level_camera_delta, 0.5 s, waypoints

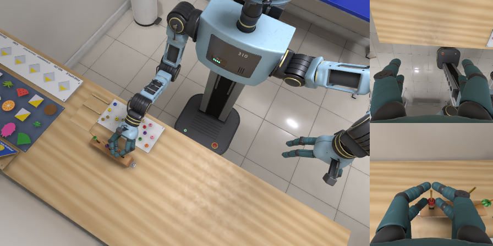R -213 937 244, -43 54 -72, -86 0 51, 0, tips 19 -8 131, 19 8 130, -19 15 131, -19 -15 131. L 388 623 148, 0 100 0, -89 0 46, 112, tips 19 66 131, 19 -66 131, -19 -66 131, -19 66 131. Base. Camera 1078, 6 93 37, 100 -6 0

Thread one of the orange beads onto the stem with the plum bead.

R534511539509504495521t500489500i500510501m500504500r500496500 L500500500 B500500500
